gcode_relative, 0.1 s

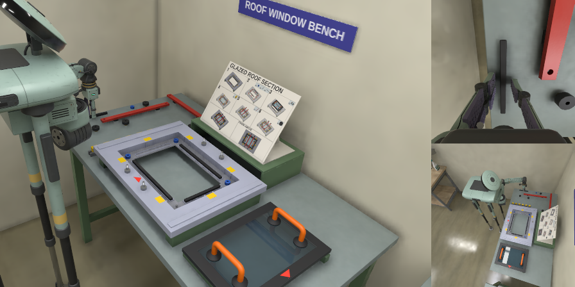R 480 446 26, 0 0 -100, 0 -100 0, 31. Base. Camera -146 -1204 953, 57 63 -53, 78 -62 8

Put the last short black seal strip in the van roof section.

G4 P0
